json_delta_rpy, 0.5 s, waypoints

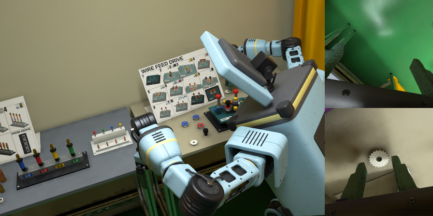R 515 -513 42, 9 8 -99, -67 74 0, 42. L 373 421 248, 0 0 -100, 0 100 0, 110. Base. Camera -248 1123 1118, 51 -67 -54, -84 -53 -14

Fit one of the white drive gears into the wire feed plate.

{"right": {"position": {"x": 2.7, "y": 2.1, "z": -25.5}, "rotation": {"roll": -0.1, "pitch": 0.1, "yaw": 0.0}}, "left": {"position": {"x": 0.1, "y": 0.0, "z": 0.0}}, "base": {"forward": 0.0, "left": -0.1, "turn_left": 0.0}}
